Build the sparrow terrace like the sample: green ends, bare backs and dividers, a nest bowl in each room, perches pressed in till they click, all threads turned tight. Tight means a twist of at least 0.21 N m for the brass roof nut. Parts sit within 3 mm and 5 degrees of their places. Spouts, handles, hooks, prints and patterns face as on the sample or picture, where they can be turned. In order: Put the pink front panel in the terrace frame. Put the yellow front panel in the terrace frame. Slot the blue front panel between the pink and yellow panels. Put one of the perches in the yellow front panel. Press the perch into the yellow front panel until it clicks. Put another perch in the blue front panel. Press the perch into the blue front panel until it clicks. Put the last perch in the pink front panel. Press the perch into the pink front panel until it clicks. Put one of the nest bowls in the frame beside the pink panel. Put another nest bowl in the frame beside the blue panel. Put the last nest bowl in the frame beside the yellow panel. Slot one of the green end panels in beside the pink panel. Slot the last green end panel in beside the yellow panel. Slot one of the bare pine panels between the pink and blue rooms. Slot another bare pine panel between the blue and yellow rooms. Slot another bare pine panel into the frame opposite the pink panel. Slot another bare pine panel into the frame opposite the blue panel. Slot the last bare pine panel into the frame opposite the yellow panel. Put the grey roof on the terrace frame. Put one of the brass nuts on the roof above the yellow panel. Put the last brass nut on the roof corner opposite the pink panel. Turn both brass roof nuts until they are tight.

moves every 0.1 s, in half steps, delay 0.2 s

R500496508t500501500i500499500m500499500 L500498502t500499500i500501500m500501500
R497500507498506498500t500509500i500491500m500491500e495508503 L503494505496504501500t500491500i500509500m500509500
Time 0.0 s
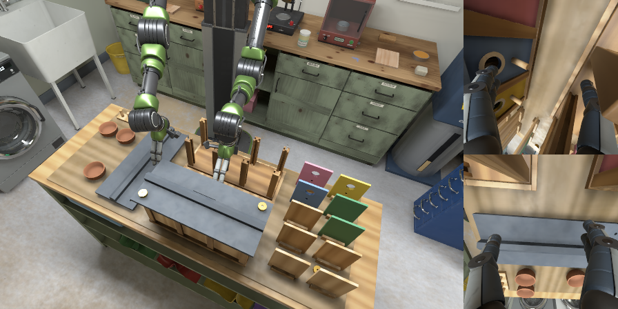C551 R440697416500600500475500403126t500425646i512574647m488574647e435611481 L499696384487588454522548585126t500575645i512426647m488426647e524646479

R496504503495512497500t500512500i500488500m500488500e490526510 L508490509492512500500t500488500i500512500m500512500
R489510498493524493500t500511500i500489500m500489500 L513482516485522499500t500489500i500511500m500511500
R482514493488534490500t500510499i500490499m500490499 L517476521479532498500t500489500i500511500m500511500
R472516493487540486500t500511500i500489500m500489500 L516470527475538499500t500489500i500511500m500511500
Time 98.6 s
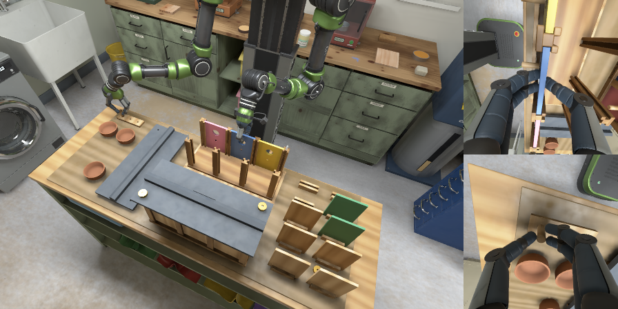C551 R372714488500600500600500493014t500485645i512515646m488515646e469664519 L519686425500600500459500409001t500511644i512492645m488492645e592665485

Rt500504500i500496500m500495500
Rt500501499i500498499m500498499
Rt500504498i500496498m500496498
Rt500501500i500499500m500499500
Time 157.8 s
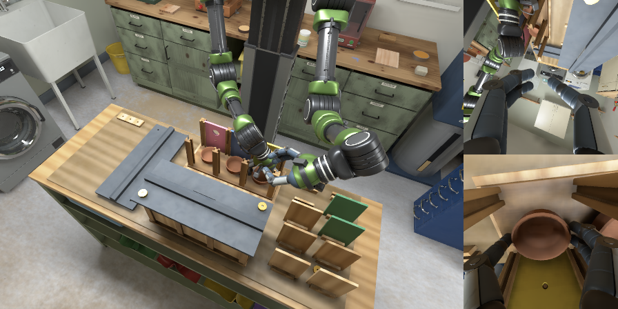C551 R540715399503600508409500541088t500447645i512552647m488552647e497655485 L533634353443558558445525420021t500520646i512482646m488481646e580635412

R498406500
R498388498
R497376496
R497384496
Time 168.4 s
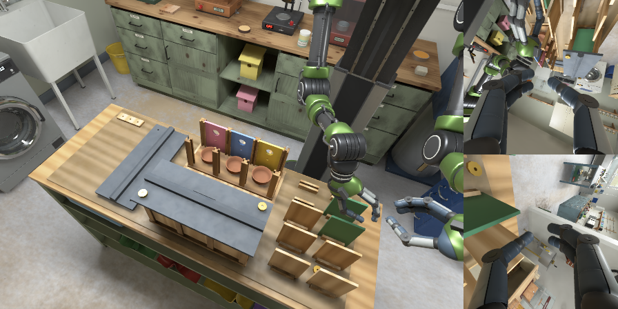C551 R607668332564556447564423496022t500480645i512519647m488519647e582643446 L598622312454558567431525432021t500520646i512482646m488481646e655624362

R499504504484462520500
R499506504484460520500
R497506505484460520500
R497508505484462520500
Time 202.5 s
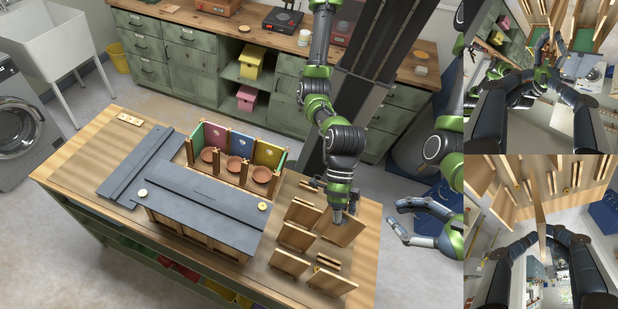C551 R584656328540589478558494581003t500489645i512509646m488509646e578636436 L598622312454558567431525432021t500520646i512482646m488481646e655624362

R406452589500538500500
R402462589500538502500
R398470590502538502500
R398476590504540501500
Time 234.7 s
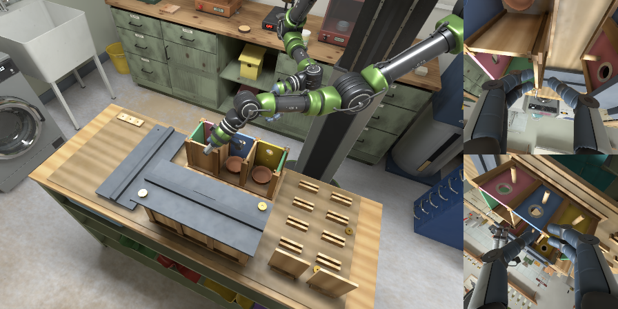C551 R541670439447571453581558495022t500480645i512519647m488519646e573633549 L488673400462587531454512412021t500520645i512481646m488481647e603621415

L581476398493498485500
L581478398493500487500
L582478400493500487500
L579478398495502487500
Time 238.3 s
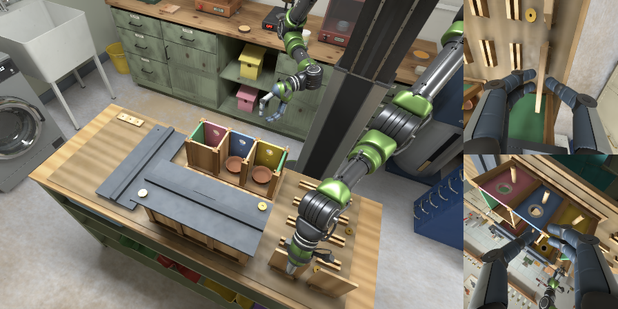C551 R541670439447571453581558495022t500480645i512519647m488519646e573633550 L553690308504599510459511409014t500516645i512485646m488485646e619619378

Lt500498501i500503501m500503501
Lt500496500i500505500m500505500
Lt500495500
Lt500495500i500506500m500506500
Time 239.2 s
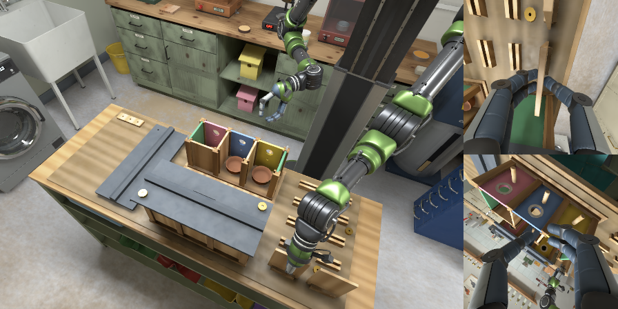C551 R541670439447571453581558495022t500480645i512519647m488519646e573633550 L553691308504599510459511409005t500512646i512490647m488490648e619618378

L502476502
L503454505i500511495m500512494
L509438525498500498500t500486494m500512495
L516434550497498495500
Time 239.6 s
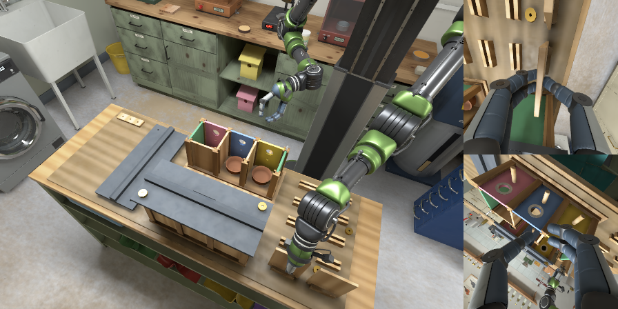C551 R541670439447571453581558495022t500480645i512519647m488519646e573633550 L553689308504599510459511409003t500510645i512490646m488490646e619619378

L525436581496494493500
L529440602496490491500
L526448617498488492500
L519452623501486494500
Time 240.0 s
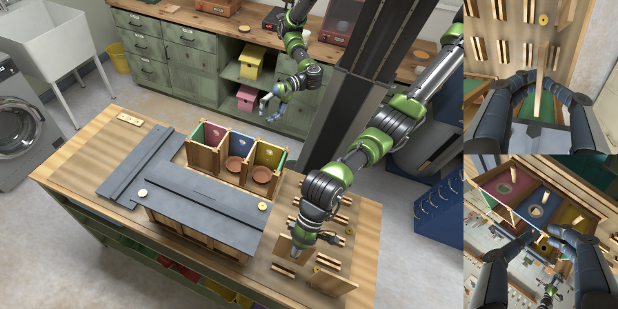C551 R541670439447571453581558495022t500480645i512519647m488519646e573633550 L555678318507599508461510408003t500510645i512490646m488490646e623626384

L507452623501484494500
L492448620501484494500
L472442612499486496500
L454438603497488496500
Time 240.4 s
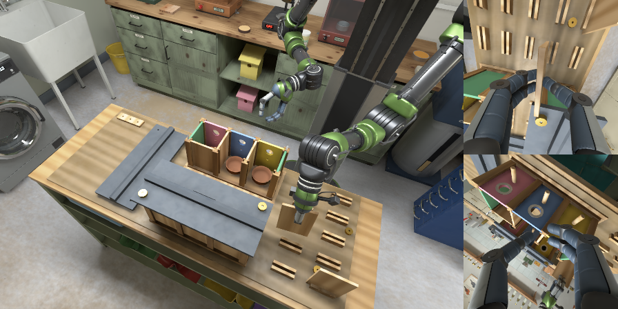C551 R541670439447571453581558495022t500480645i512519647m488519646e573633550 L558670339510599507469510405003t500510645i512490646m488490646e627636397

L435434593
L423432583496498499500
L416436576496504501500
L411440573496506503500
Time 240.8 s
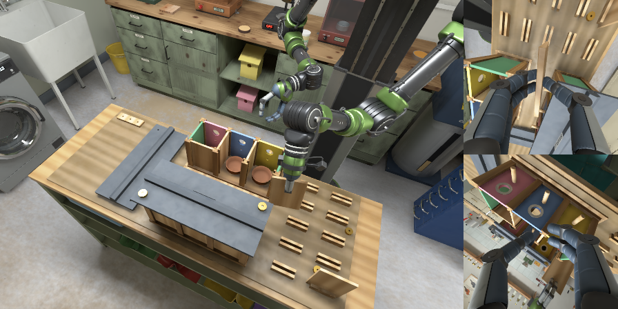C551 R541670439447571453581558495022t500480645i512519647m488519646e573633549 L549659356511599506476509403003t500510645i512490646m488490646e621635404

L409446576499508504500
L410452580501510504500
L411460586501512506500
L414466589504514507500
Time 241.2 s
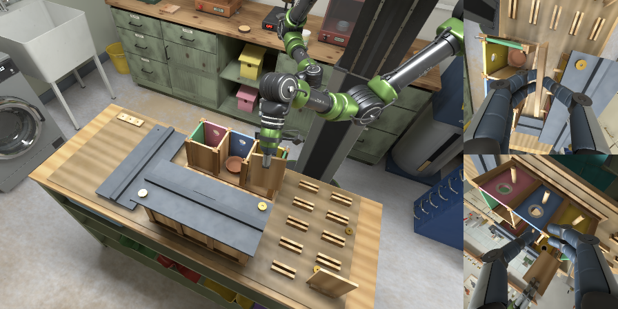C551 R541670439447571453581558495022t500480645i512519647m488519646e573633549 L532649369510599504472507404003t500510645i512490646m488490646e609626408

L417472595506514509500
L423478593508514509500
L439484582507510507500
L458490564507508505500
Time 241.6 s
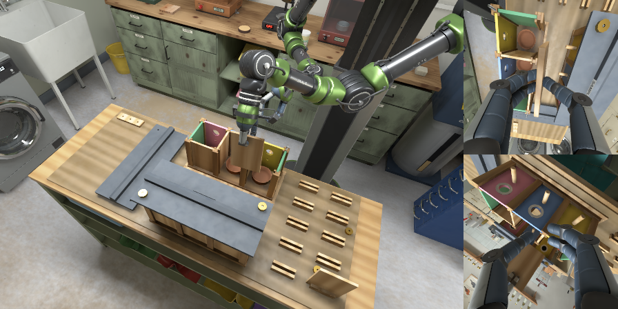C551 R541670439447571453581558495022t500480645i512519647m488519646e573633549 L516643385507600506464508407003t500510645i512490646m488490646e600617414

L474498542505506503500
L485504526
L493510516502502502500
L498512509
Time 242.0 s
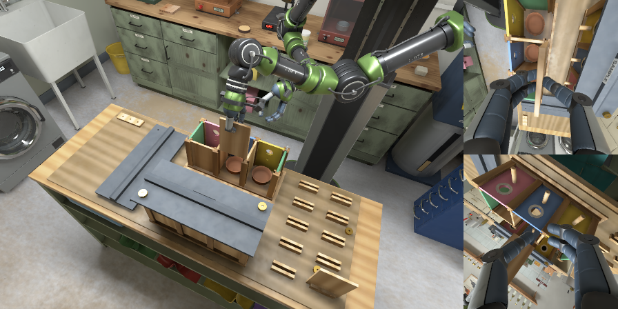C551 R541670439447571453581558495022t500480645i512519647m488519646e573633549 L508642396505599509459510409003t500510645i512490646m488490646e595611418

L503510504
L504506501500500502500
hold
hold
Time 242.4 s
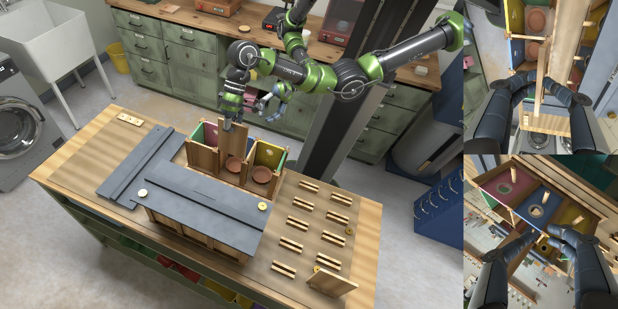C551 R541670439447571453581558495022t500480645i512519647m488519646e573633549 L507645397505599510459511410003t500510645i512490646m488490646e594611419

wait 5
L502502500
L502506498502500500500
L500510498
L502512498
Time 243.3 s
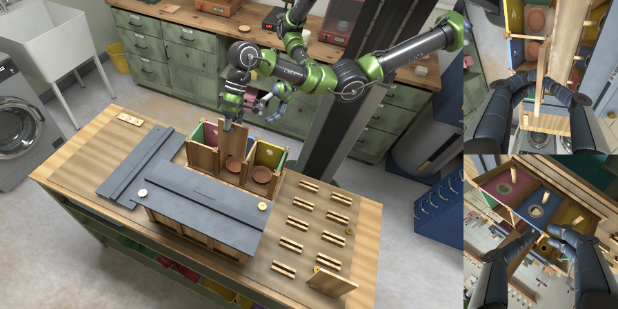C551 R541670439447571453581558495022t500480645i512519647m488519646e573633549 L507645397504599510459511410003t500510645i512490646m488490646e595612419

L502514500
L504512501
L504508501
hold
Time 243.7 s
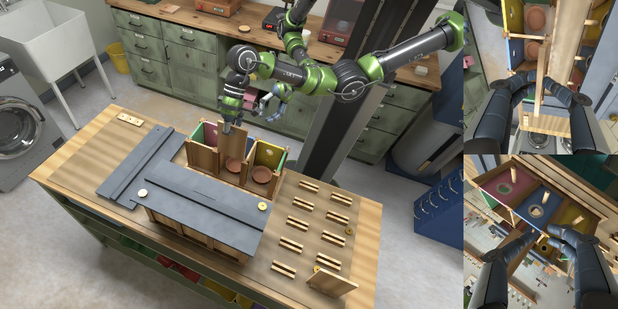C551 R541670439447571453581558495022t500480645i512519647m488519646e573633549 L507647397504599511459512410003t500510645i512490646m488490646e595611418

hold
hold
L504520501
L504546501
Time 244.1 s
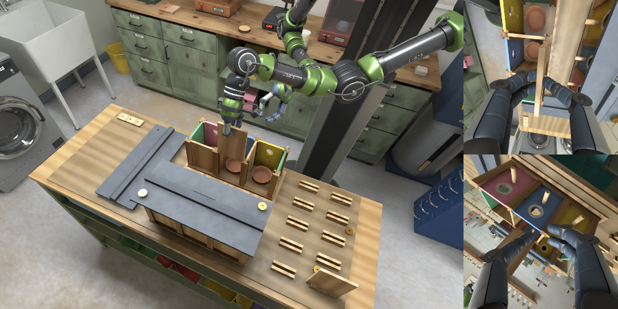C551 R541670439447571453581558495022t500480645i512519647m488519646e573633549 L507649397504599511459511410003t500510645i512490646m488490646e595612418

L504574501t500487495i500512495m500513495
L502588500
L502594500500500500500
L504596501
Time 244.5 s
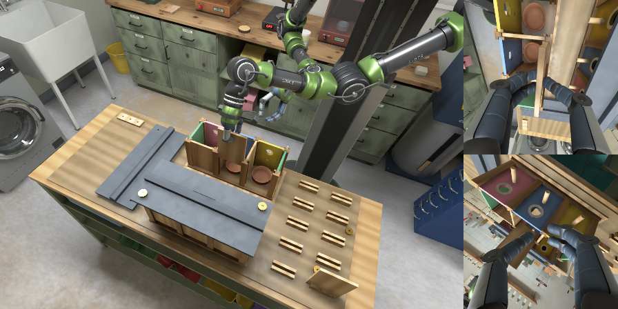C551 R541670439447571453581558495022t500480645i512519647m488519646e573633549 L507658397505599511459512410003t500510645i512490646m488491646e596614419

L504594501
L504586501
L504566501
L504544501
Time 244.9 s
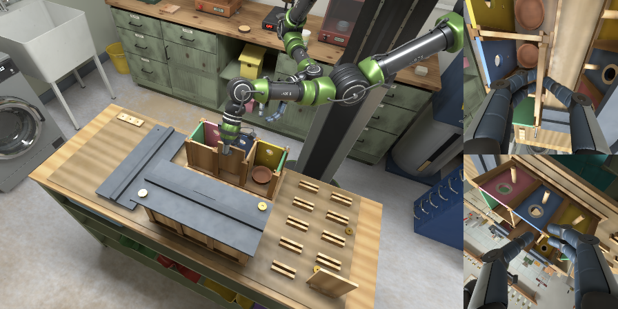C551 R541670439447571453581558495022t500480645i512519647m488519646e573633549 L506675397505599511459512410003t500510645i512490646m488491647e597615419

L504530501
L504524499
L504522499
L504520499
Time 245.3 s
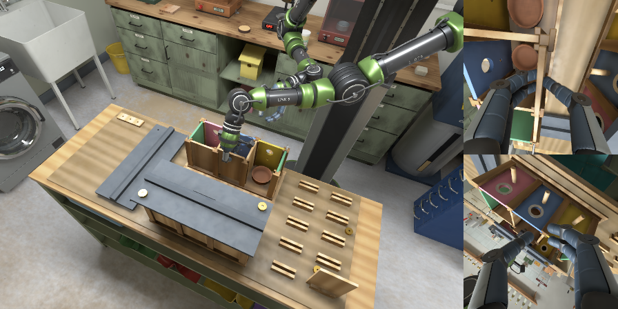C551 R541670439447571453581558495022t500480645i512519647m488519646e573633549 L507684397505599511459512410003t500510645i512490646m488491647e596614419

hold
L504504501
hold
L504500501
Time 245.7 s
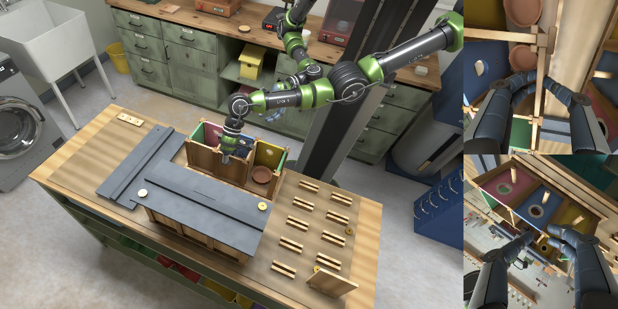C551 R541670439447571453581558495022t500480645i512519647m488519646e573633549 L507687397505599511459512410003t500510645i512490646m488491647e596613418

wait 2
Lt500490496i500509497m500510496
Lt500497499i500503499m500503499
Lt500501500i500499500m500499500
Lt500502500i500498500m500498500
Lt500503500i500497500m500497500
Lt500504500i500496500m500496500
Lt500508500i500493500m500492500
hold
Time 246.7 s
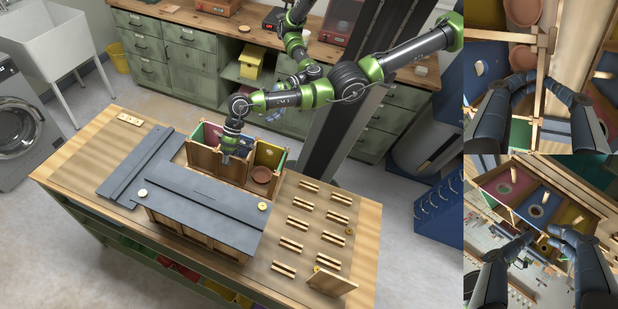C551 R541670439447571453581558495022t500480645i512519647m488519646e573633549 L507687397505599511459512410007t500513645i512488647m488488647e596613418

Lm500495500
hold
L504494499
L504472499
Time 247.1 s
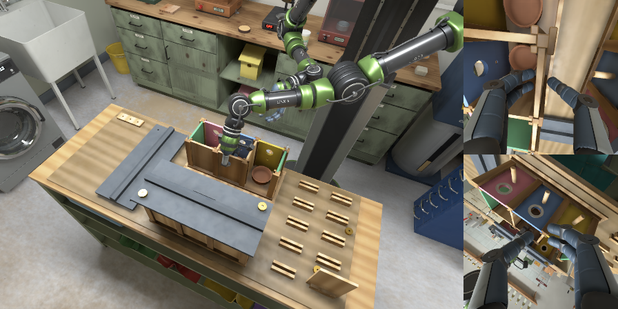C551 R541670439447571453581558495022t500480645i512519647m488519646e573633549 L507687397505599511459512410021t500520645i512482647m488481647e596613418

L507448496
L522432477499500496500
L544432454496500493500
L565442429496500489500
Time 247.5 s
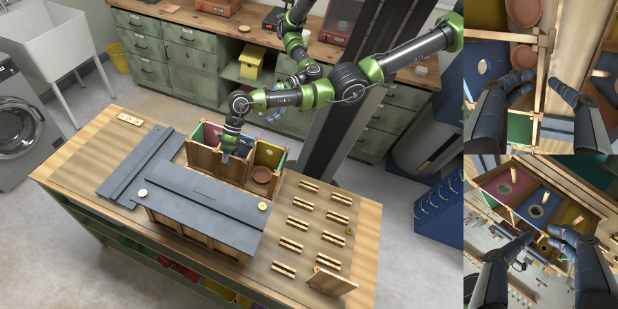C551 R541670439447571453582558495022t500480645i512519647m488519646e573633549 L507683397505599511459512410022t500521645i512481647m488481647e597615418

L578458415495500487500
L585470407497500484500
L589476404497500484500
L590480402495500485500
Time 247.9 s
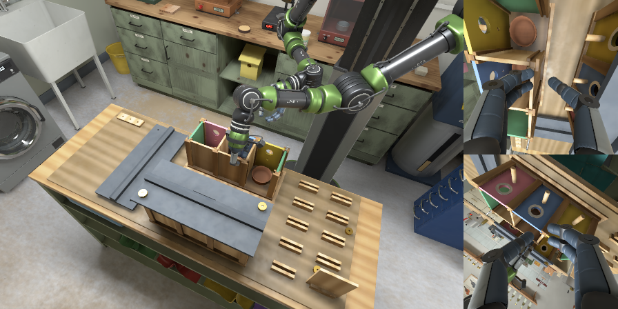C551 R541670439447571453582558495022t500480645i512519647m488519646e573633549 L516673386510599508459512409023t500521645i512481647m488481647e602621415

L590484402495500487500
L588488400495500487500
L588494400495502487500
L585498399495502487500
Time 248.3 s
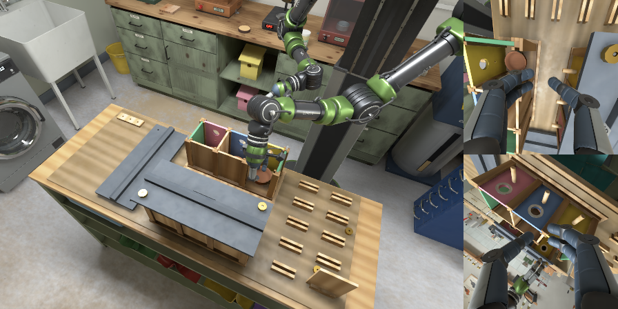C551 R541670439447571453582558495022t500480645i512519647m488519646e573633549 L531669369519598506460513409023t500521645i512481647m488481647e609627408

L585502399496502489500
L583502395494502489500
L581506396494502491500
L578510394494502491500
